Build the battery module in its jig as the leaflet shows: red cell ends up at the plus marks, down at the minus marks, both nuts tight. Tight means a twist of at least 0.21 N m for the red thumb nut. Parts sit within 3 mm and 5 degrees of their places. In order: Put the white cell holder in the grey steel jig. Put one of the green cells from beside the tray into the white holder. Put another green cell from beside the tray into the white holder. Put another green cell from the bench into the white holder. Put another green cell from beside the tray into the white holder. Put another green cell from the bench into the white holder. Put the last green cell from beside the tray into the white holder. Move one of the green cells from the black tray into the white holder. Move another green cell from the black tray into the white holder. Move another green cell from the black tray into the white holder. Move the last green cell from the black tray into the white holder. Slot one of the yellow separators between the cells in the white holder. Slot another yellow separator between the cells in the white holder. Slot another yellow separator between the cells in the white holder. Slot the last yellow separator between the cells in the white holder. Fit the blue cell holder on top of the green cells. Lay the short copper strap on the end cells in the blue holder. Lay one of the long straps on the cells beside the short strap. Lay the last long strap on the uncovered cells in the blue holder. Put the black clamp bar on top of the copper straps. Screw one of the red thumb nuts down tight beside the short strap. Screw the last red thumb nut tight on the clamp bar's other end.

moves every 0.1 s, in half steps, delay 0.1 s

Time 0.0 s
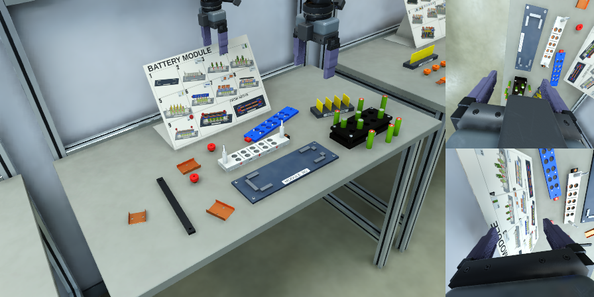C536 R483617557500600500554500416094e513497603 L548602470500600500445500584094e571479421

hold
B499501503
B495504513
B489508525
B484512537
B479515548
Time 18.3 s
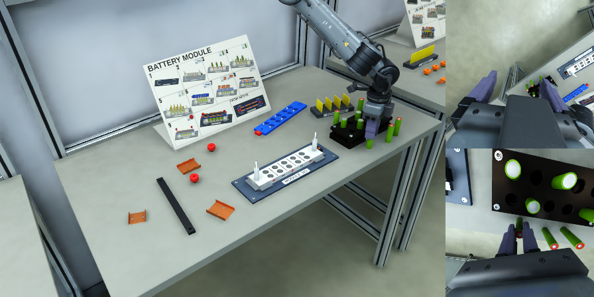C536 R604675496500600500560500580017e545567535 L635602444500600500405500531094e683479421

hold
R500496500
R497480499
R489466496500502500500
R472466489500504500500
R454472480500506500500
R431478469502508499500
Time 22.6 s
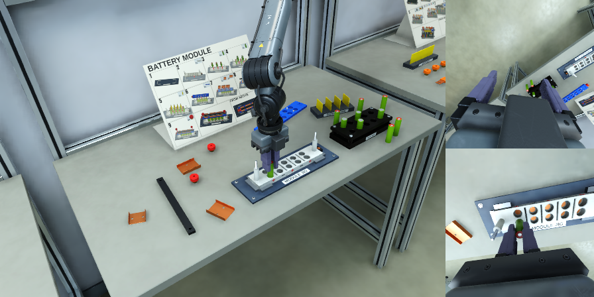C536 R521672461501600500584499555017e537556516 L635602444500600500405500531094e683479421

hold
hold
hold
R500490500
R501472502
R506462508
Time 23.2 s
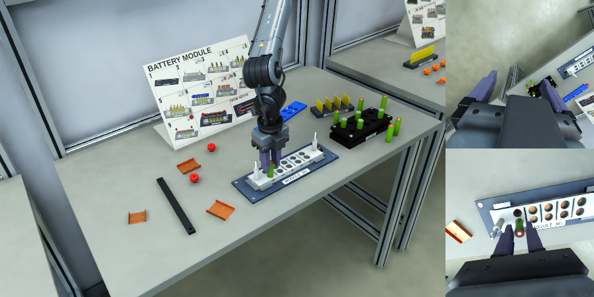C536 R521670461501600500584499555028e537556517 L635602444500600500405500531094e683479421

R516462519
R534472537
R551486553
R564494567
R570494575500500500500
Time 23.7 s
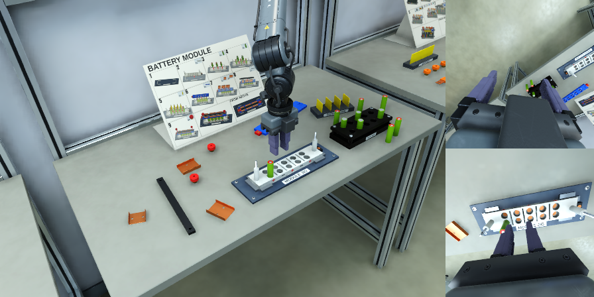C536 R530663471500600500584499555028e532549528 L635602444500600500405500531094e684479421

R572494578
R574494577
R574494577
R572494578
R574494577
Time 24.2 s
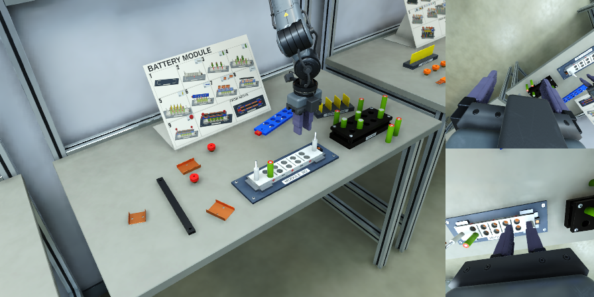C536 R550661492500600500584500555028e530540542 L635602444500600500405500531094e684479421

R573494576
R574494577
R572494578
R573494576
R573494576
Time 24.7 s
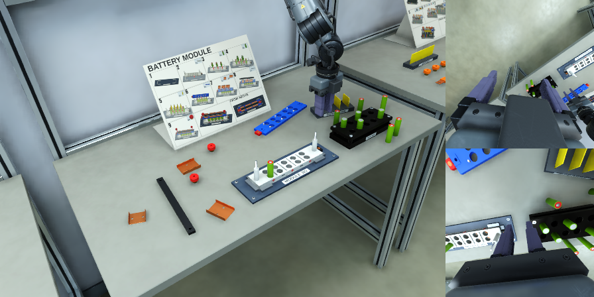C536 R571659514500600500584500555028e529534549 L635602444500600500405500531094e684479421

R566498570
R552504557
R536514538e507516505
R519526520
R508528507
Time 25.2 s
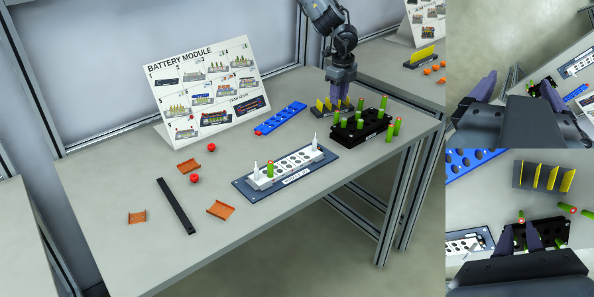C536 R585661529500600500584500555028e531536554 L635602445500600500405500531094e683479421

R504520504
R500512500
R497508499
R499506498
hold
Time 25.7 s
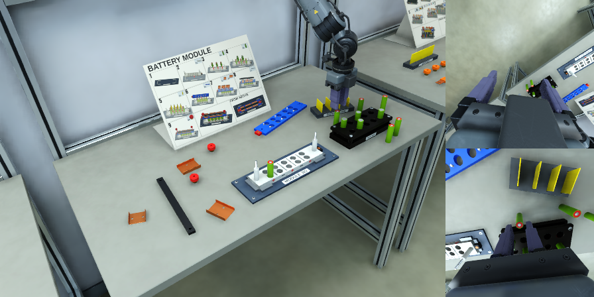C536 R585665530500600500584500555028e533540554 L635602444500600500405500531094e683479421

R500500500
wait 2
R499514498
R498528496
R501534497
R500534500
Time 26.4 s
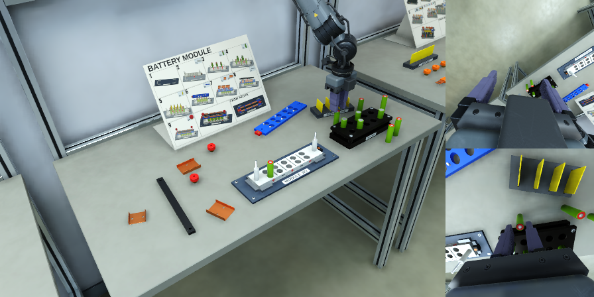C536 R585668529500600500584500555028e534543554 L635602444500600500405500531094e683479421

R500524500
R500514500
hold
R500502500
hold
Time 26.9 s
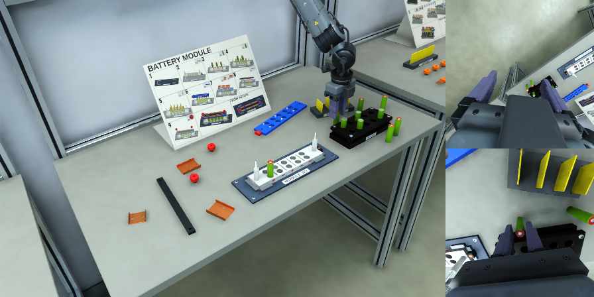C536 R585674529500600500584500555028e536547553 L635602444500600500405500531094e683479421

hold
R500500500500500500472
R500502500
hold
hold
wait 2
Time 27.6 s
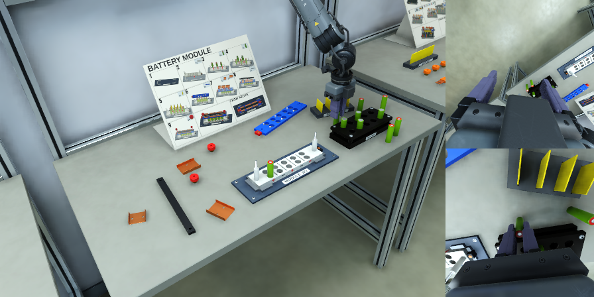C536 R585675529500600500584500555017e536547553 L635602444500600500405500531094e683479421

hold
R500496500
R497480499
R493464495
R480458478
R470458461
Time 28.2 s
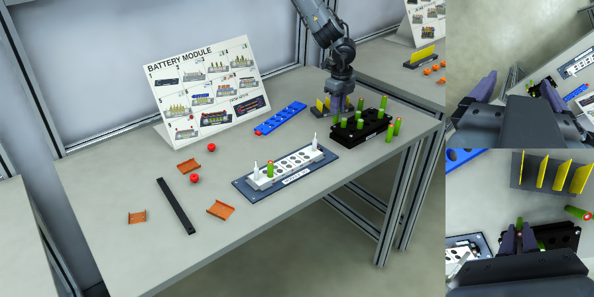C536 R584669528500600500584500555017e534544554 L635602445500600500405500531094e683479421

R455460444
R441464431
R435472423
R434480421
R434484421
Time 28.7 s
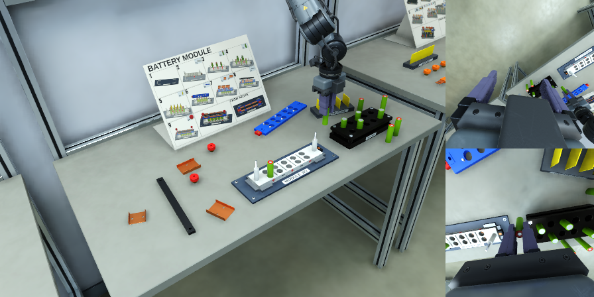C536 R569660510500600500584500555017e530535549 L635602444500600500405500531094e683479421

R432484422
R432486420
R433488419
R433492419
R433494419
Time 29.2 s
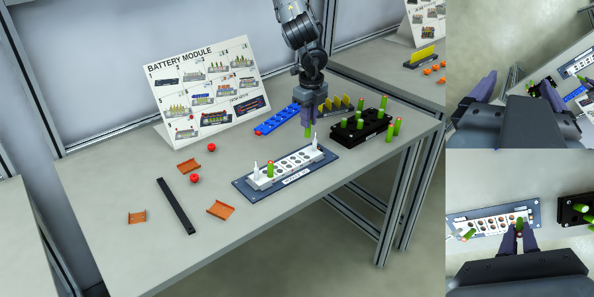C536 R551656488501600500584499555017e529537543 L635602444500600500405500531094e683479421

R439496425
R447502437
R463518456
R476532474
R489538487
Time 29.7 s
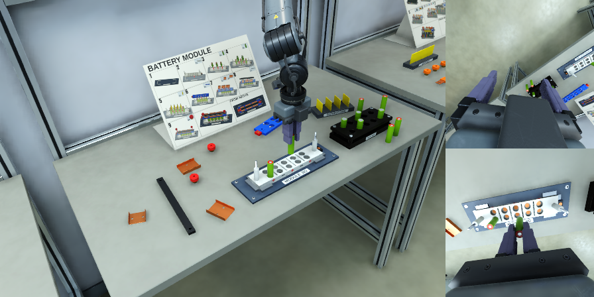C536 R536658471501600501584499555017e531545533 L635602444500600500405500531094e683479421

R496536497e506516486
R501528502
R500516500
R500510500
R500506500
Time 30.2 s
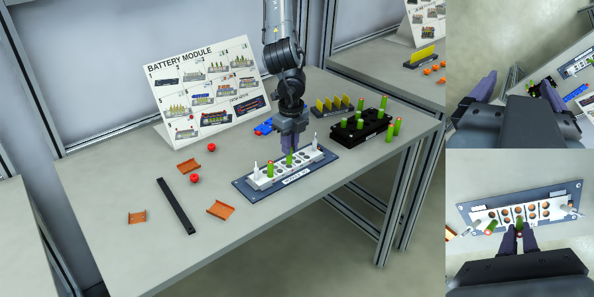C536 R536665470500600500584499555017e533550529 L635602444500600500405500531094e683479421

hold
R500500500
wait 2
R500508500
R500516500
R501518502
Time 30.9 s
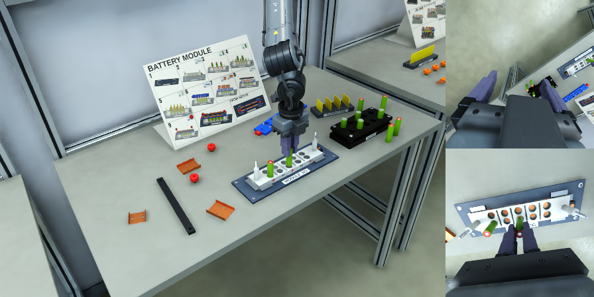C536 R536667470500600500584499555017e533551529 L635602444500600500405500531094e683479421

R500516500
R500516500
R500514500
R500508500
hold
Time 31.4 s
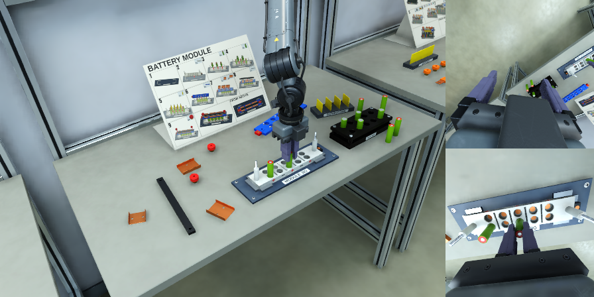C536 R536672470500600500584500555017e535554527 L635602444500600500405500531094e683479421

hold
R500500500500500500511
hold
hold
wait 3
R500490500
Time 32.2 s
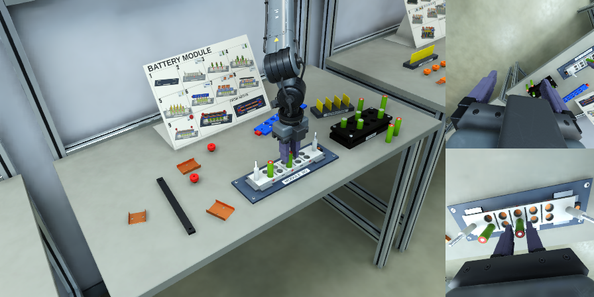C536 R536672470500600500584500555028e535554527 L635602444500600500405500531094e683479421

R501474502
R509464505
R522464509
R546474515
R568486525
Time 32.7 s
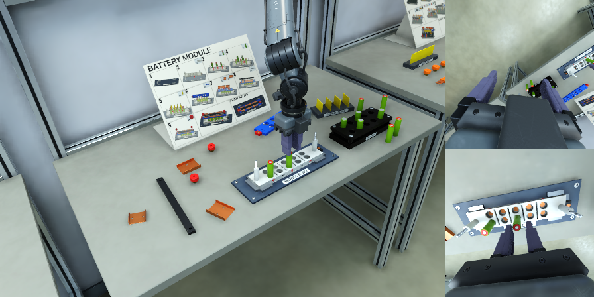C536 R538665471500600500584500555028e532550530 L635602444500600500405500531094e683479421

R585492532
R596494535500500500500
R598494536
R599494538
R598494536
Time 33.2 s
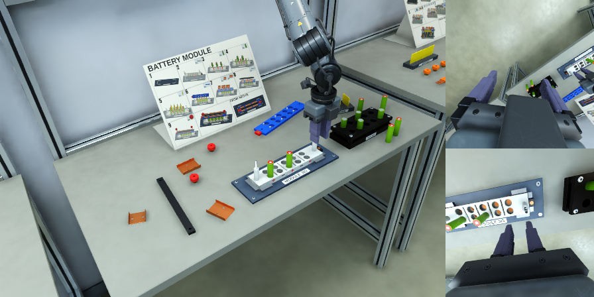C536 R561662480500600500584500555028e533550535 L635602444500600500405500531094e683479421

R598494536
R598494536
R598494536
R598494536
R598494536e527540496
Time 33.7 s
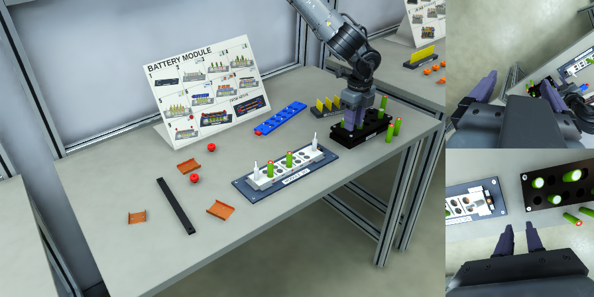C536 R589660490500600500584500555028e538557537 L635602444500600500405500531094e683479421

R596494535
R595494534
R585500532
R567506527
R544514516
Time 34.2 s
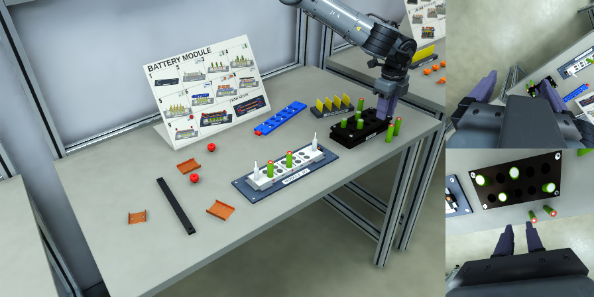C536 R615659500500600500584500555028e548569537 L635602444500600500405500531094e683479421

R524526508
R509528505
R503520501
R500512500
R500506500
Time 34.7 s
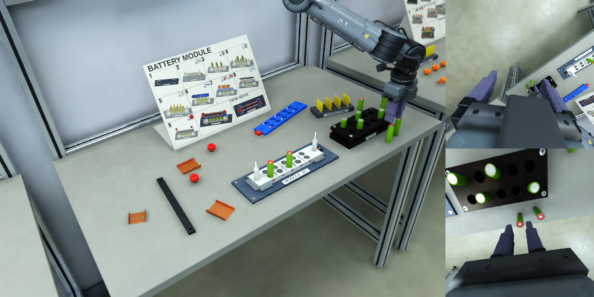C536 R622664503500600500584500555028e551573536 L635602445500600500405500531094e683479421

R500504500
hold
hold
hold
R499514498
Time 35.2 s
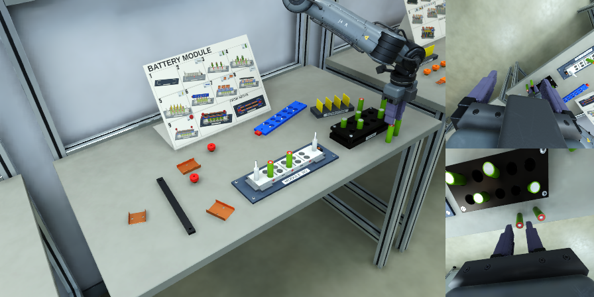C536 R622665503500600500584500555028e551573536 L635602444500600500405500531094e683479421

R499528498
R502534499
R502532499
R500524500
R498514501
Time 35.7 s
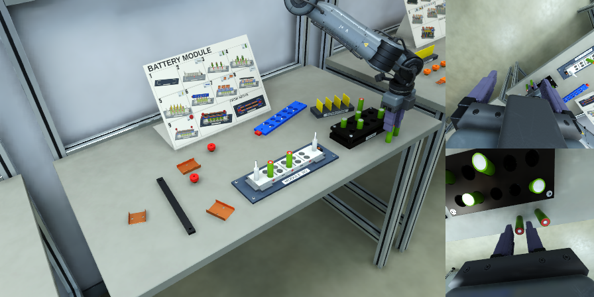C536 R622673502500600500584500555028e552574534 L635602444500600500405500531094e683479421

R500506500
R500502500
hold
hold
R500502500500500500472
hold
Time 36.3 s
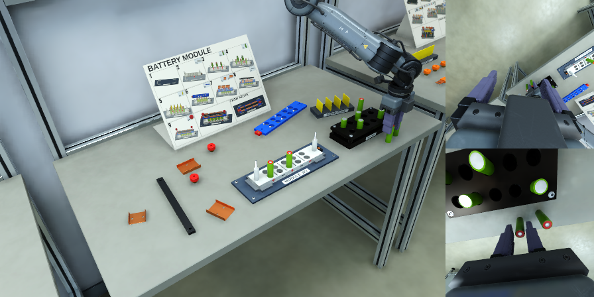C536 R622674503500600500584500555028e552574534 L635602444500600500405500531094e683479421

hold
hold
hold
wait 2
R500498500
R497482499
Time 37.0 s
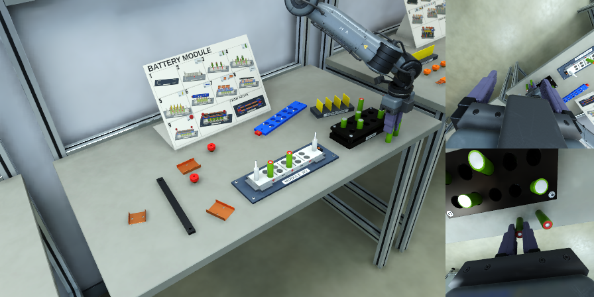C536 R622675503500600500584500555017e552574534 L635602444500600500405500531094e683479421

R492466497
R474462493
R455466486e470472503
R432472480e460460500
R415476473
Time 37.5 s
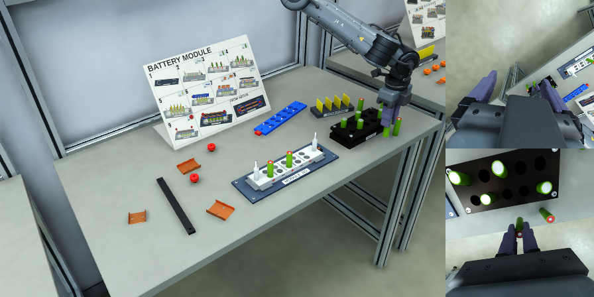C536 R616667501500600500584500555017e548570535 L635602445500600500405500531094e684479421

R405478471500500500500
R403480470
R403480470
R403482470
R402484468
